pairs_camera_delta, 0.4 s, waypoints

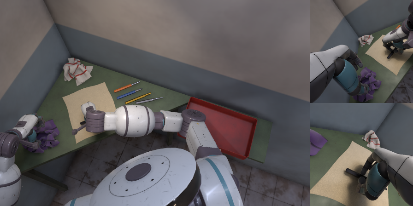R -323 84 1358, -5 44 90, -38 -84 39, 0, tips 25 43 133, 27 71 135, 9 56 79. L -505 132 1159, 0 43 90, 5 90 -43, 60, tips 21 -18 153, 30 -98 155, 6 -99 154. Base. Camera 1286, 0 -43 -90

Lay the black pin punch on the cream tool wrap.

R: position x=+1 y=+7 z=+14 rotation rx=+0.0 ry=-0.1 rz=+0.1 thumb thumb_x=+1 thumb_y=+4 thumb_z=-2 index index_x=+1 index_y=-3 index_z=-2 middle middle_x=+0 middle_y=+0 middle_z=+1 | L: position x=+0 y=+0 z=+0 thumb thumb_x=+0 thumb_y=-1 thumb_z=+0 middle middle_x=+0 middle_y=+0 middle_z=+0 | base forward=+0 left=+0 turn_left=+0.0
